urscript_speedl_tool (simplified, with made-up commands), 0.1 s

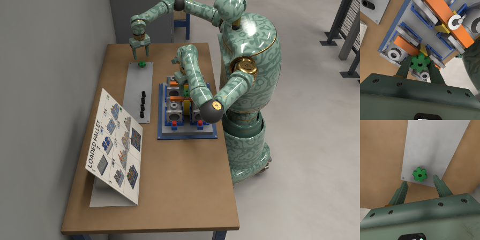R -227 1023 1521, 0 100 1, -87 0 -50, 66. L 34 943 1102, 0 100 0, 88 0 48, 44. Base. Camera 1104, 0 72 70, 100 0 0

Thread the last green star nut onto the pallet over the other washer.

right: speedl(in_tool([0.000, 0.000, 0.000, 0.00, 0.00, 0.00]), a=5)
right: rq_move(103)
left: speedl(in_tool([-0.001, 0.004, 0.001, 0.01, -0.02, 1.14]), a=5)
left: rq_move(120)
set_base([0.000, 0.000, 0.00])
